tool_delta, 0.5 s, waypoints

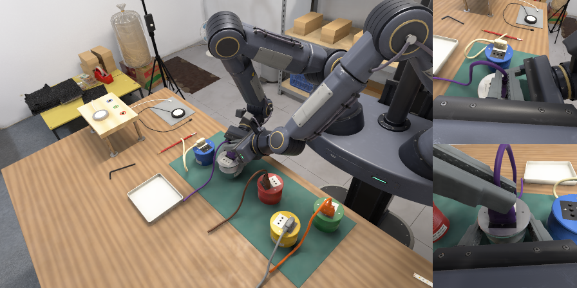R -29 672 617, -52 42 -75, -82 0 57, 69. L -22 604 629, -65 53 55, 64 0 77, 9. Camera 709, -7 68 73, 99 11 0

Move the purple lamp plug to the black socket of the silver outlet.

R498501500500499500520 L500500500500501500519
